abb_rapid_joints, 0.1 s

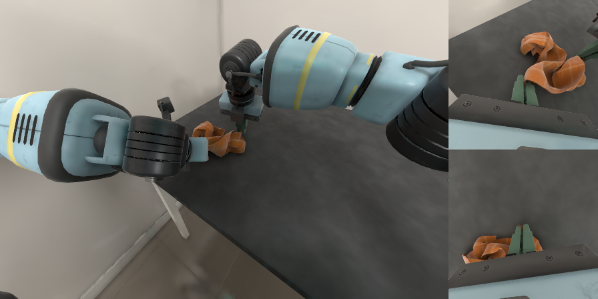R joints 143 3 -100 63 -87 85 76, 659 -8 35, 25 -8 -97, -29 -96 0, 2. L joints 137 36 -92 129 -128 94 98, 542 127 37, 71 6 -70, 9 -100 0, 2. Torso joints 215. Base. Head 6 43. Camera 255 8 318, 73 7 -68, 10 -100 0
T_ROB_R: MoveAbsJ [143.4,3.0,-100.0,63.2,-87.2,85.1,76.5], vmax, fine, tool0;
T_ROB_R: g_MoveTo 2.5;
T_ROB_L: MoveAbsJ [136.8,35.7,-92.4,129.5,-127.8,94.4,98.1], vmax, fine, tool0;
T_ROB_L: g_MoveTo 1.9;
Set_torso [215.5];
Set_base [0.0,0.0,0.0];
Set_head [5.7,42.9];

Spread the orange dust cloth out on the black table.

T_ROB_R: MoveAbsJ [145.1,5.7,-99.3,65.2,-87.3,85.6,73.2], vmax, fine, tool0;
T_ROB_R: g_MoveTo 0.0;
T_ROB_L: MoveAbsJ [138.0,35.4,-90.5,128.0,-125.7,93.0,94.6], vmax, fine, tool0;
T_ROB_L: g_MoveTo 0.0;
Set_base [0.2,0.0,0.0];
